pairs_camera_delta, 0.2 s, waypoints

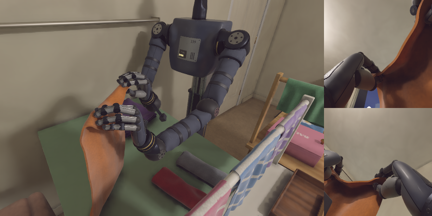R -124 -70 541, -71 8 -70, 44 -73 -53, 0, tips 17 43 122, 23 57 126, 5 54 126, -12 47 121, -27 49 109. L -147 16 400, -85 -16 -50, -44 73 52, 0, tips 16 -42 122, 16 -58 126, 4 -55 127, -13 -48 121, -27 -51 110. Base. Camera 1441, 3 -85 -53

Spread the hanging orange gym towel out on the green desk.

R: position x=-31 y=-19 z=-13 thumb thumb_x=+3 thumb_y=+27 thumb_z=-14 index index_x=-3 index_y=-19 index_z=-9 middle middle_x=+0 middle_y=-11 middle_z=-6 ring ring_x=+0 ring_y=+0 ring_z=+0 little little_x=+0 little_y=+1 little_z=+0 | L: position x=-15 y=-17 z=-15 rotation rx=+0.0 ry=-0.1 rz=+0.0 thumb thumb_x=+4 thumb_y=-27 thumb_z=-14 index index_x=+3 index_y=+21 index_z=-9 middle middle_x=+0 middle_y=+12 middle_z=-7 ring ring_x=+0 ring_y=+0 ring_z=+0 little little_x=+0 little_y=+0 little_z=+0 | base forward=+0 left=+0 turn_left=+0.0
